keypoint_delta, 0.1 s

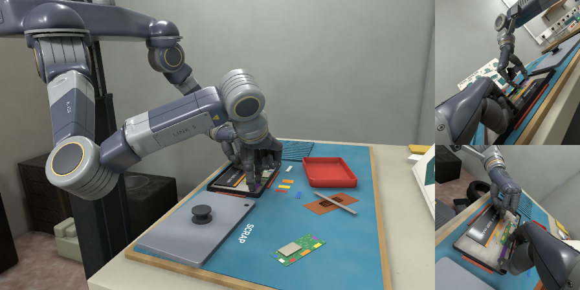R 71 271 622, 0 100 0, 41 0 91, 18, tips 15 23 124, 15 69 125, 6 44 70, -10 40 62, -21 39 56. L 62 275 726, 38 77 -52, -40 64 66, 0, tips 21 -44 80, 17 -48 125, 6 -44 75, -10 -40 66, -22 -39 60. Base. Camera 1140, -1 28 96, 100 5 0

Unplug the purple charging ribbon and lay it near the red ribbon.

R501498501506499513494499486t502519495i503484495m500500497r500500497l500500499 L503515498498503505499504505t500500500i505525486m500500500r500500501l500500500 B500500500
